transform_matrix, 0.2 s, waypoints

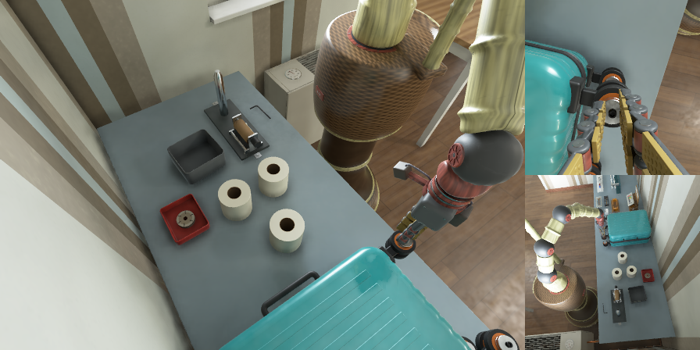R 281 593 220, 0 -1 -100, -87 -50 0, 15. Base. Camera 652 736 828, -17 -54 -83, -95 32 -2
matrix: 0.499 -0.867 -0.001 0.281 -0.867 -0.499 -0.007 0.593 0.006 0.004 -1.000 0.220; gripper: 0.015
base: 0.000 0.000 0.000

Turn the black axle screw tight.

matrix: 0.865 -0.501 -0.003 0.284 -0.501 -0.865 -0.005 0.595 0.000 0.006 -1.000 0.219
